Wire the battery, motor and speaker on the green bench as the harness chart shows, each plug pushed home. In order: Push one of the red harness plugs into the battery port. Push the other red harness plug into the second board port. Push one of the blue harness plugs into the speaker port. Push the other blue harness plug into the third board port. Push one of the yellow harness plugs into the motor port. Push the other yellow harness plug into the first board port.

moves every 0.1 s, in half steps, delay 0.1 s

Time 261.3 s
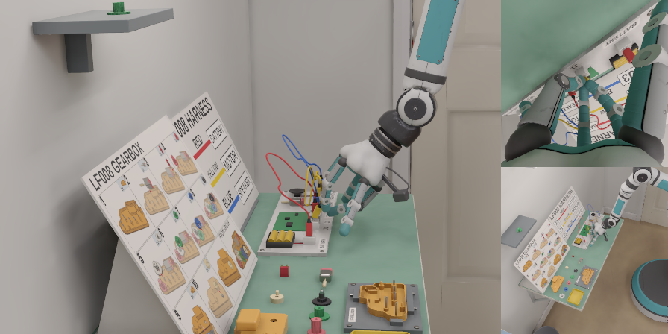C514 R533621633437577509424436511002t500486648i611464631m506498642r495497641l394465635e607477633

Rm501507504r501508504
Rm502509504r500510504
Rm501507503r498508504
Rm499505501r499506502
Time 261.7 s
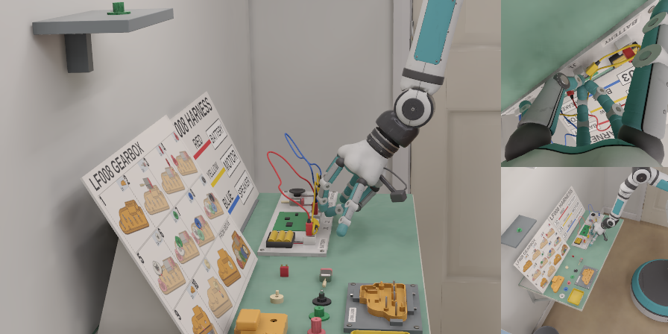C514 R532617632435575510426434511003t500488647i611464631m509504646r494504645l394465635e608475632

Rm498503501
R503498503
R507494503m499501500
R510490500498500499500
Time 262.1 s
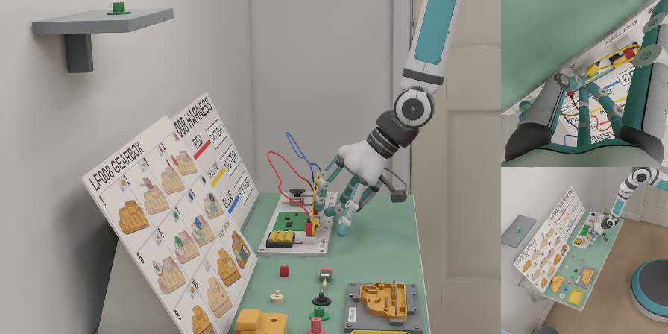C514 R533617633435575510425434511007t500489647i611464631m507509647r493508647l394465635e609474632

R514484499494498493500
R516480498491498486500t500498500m501503500r499503500
R512480497486498477500t500494500m503505500r497506500
R506484499485496473500t500491500m505508500r495508500
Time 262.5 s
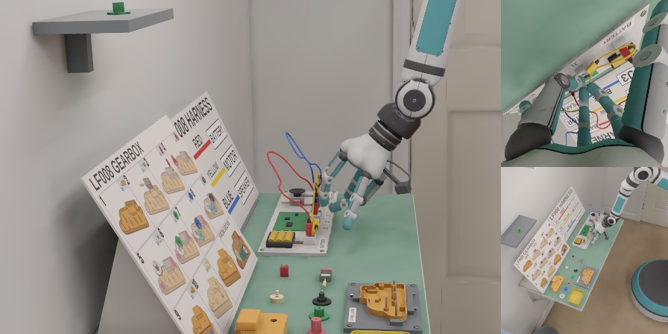C514 R535614632441580505421440513009t500488647i611464631m508510647r492509646l394465635e611469635

R502490500489496478500t500489500m506509500r494509500
R500492500492498485500m505508500r495507500
R501494498495498487500t500495500
R500494502497498488500
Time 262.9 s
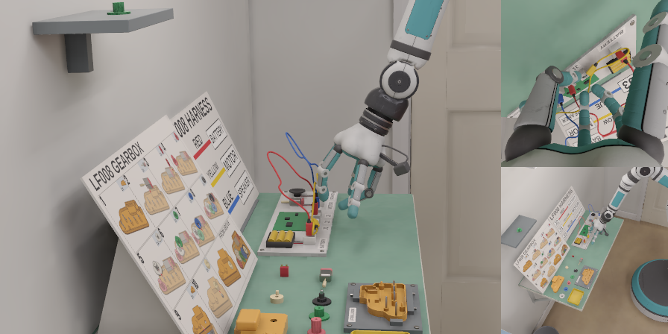C514 R536613631454589498412455515031t500476647i611464631m514519646r486519646l394465635e612467637

R500494502497498488500
R500492498495498487500
R497492497494496485500
R498492499496496484500
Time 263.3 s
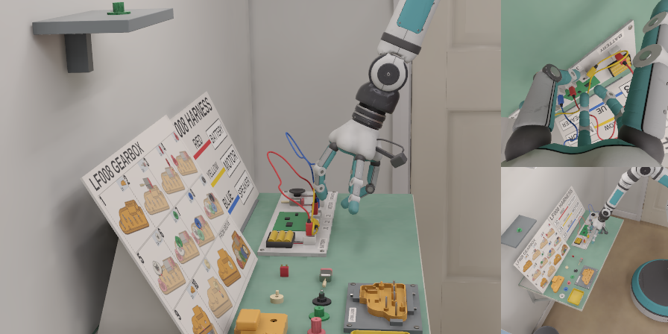C514 R536612630463593495408464515033t500475647i611464631m515520646r486520646l394465635e612466639

R498494499498496484500
R497494497500496482500
R495492495500494473500
R492488494503492469500
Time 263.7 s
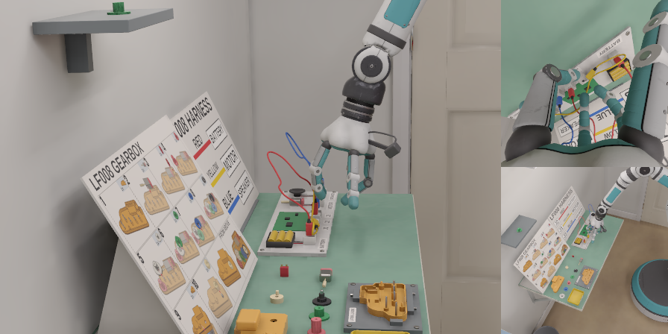C514 R535610629478597493403478512033t500475647i611464631m515520646r486520646l394465635e611468639

R489488496507492468500
R489490496510494471500
R489494498510496479500
R494496501506498488500
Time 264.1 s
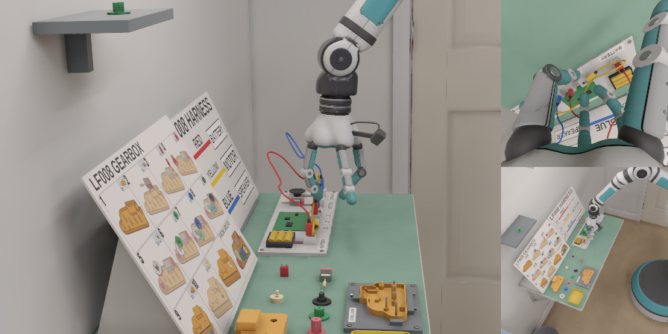C514 R533609628498600498400498506033t500475647i611464631m515520646r486520646l394465635e608475637

R499498502503500495500
hold
hold
R497500497499500504500t500503500i501499499m499499500r501499500l493498494
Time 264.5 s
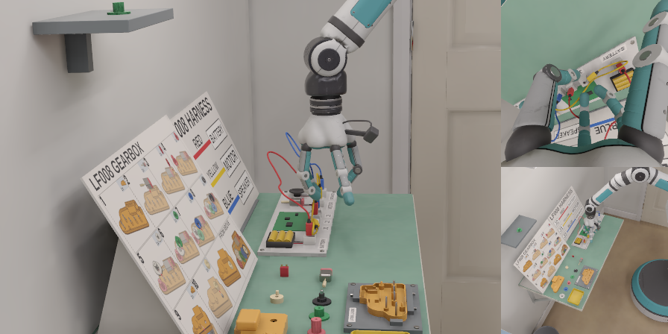C514 R533609629500600500400500506033t500475647i611464631m515520646r486520646l394465635e607476637

R494502491497500507500t500502499m500499500
R489504486494500512500t500505498i500499500m498497499r502497499l495499496
R483506481492502516500t500501500i501500499m499498500r501498500l497499497
R483508479490504521500t500501500r501499500l499500499
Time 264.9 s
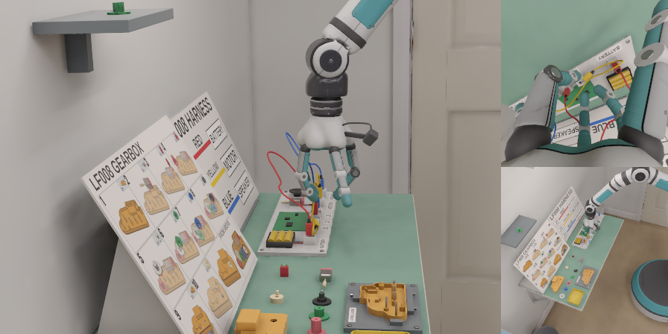C514 R530610626494600497400494507029t500479646i612463630m514519646r487518646l388464630e607476636

R483512479492502520500t500504499i499501501m498497499r502497499l501500501
R484520483495502514500t500499500i501500499m500501500r500501500l499500499
R485526487498502509500t500502499i499500500m499498499r501498499l501500501
R490524494499500504500t500498501i501499499m500500501r499501501l499500499
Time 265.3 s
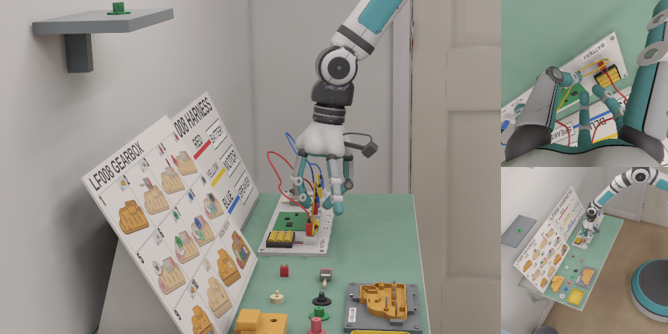C514 R526614621482598493402483509026t500480646i612464630m513518646r488517646l389464631e606478635

R498518500
R501514504
R502514501
R502512501l498499498
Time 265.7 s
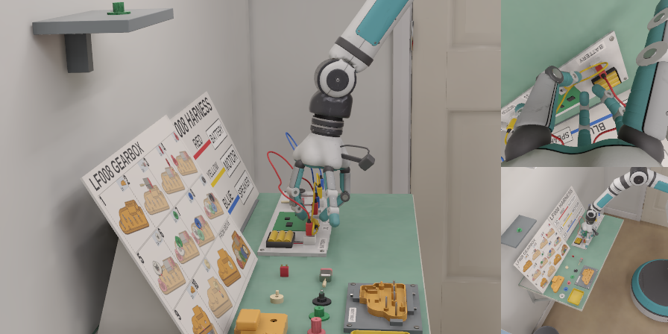C514 R525618621482598493402482509027t500479646i613463629m513517647r487517647l389464631e605481635

R500510502
R500508502
R502508501
hold
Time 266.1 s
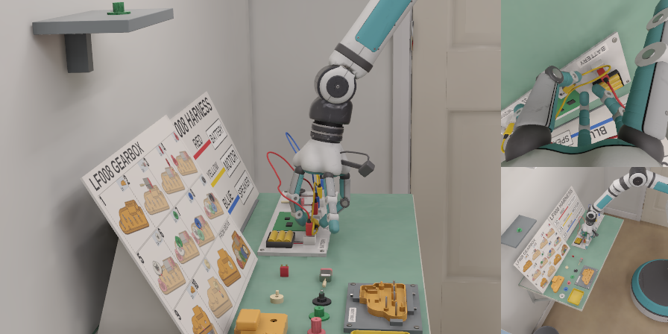C514 R525620621481598493402482509027t500479646i613463629m513517647r487517647l387463629e604483635

hold
hold
hold
hold
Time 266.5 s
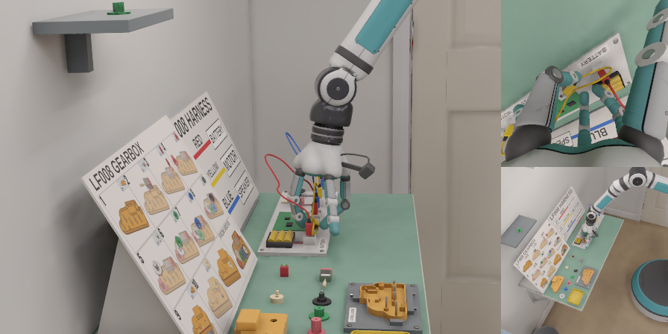C514 R525621621481598493402482509027t500479646i613463629m513517647r487517647l387463629e604483635

hold
Rt500503500m497497500r502497500
Rt500504500m497496500r503496500
Rt500504500m497496500r503496500
Rt500504501m497495500r503496500
Rt500504501m497495500r503496500
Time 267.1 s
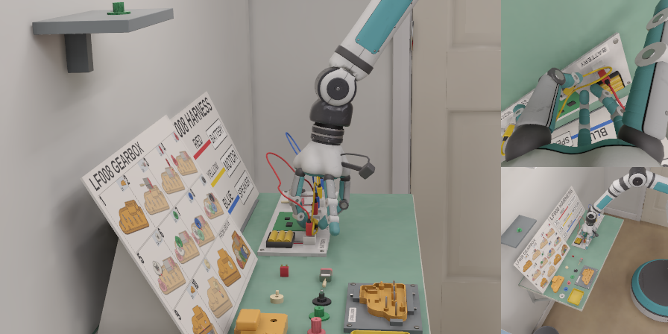C514 R525621621481598493402482509017t500483647i613463629m509513647r490514647l387463629e604483635

Rt500505500m497495500r503496500
Rt500506499m496495499r504495499
Rt500506499m496495499r504495499
Rt500505500m496494501r504495500
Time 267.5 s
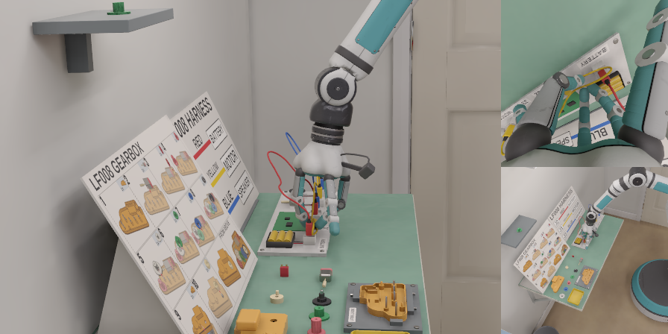C514 R525621621481598493402482509005t500490646i613463629m506508647r493509647l387463629e604483635

Rt500504500m495495502r504496500
Rt500505500m495494500r505494502
Rt500507499m494494497r506493500
Rt500508499m494494496r506493498
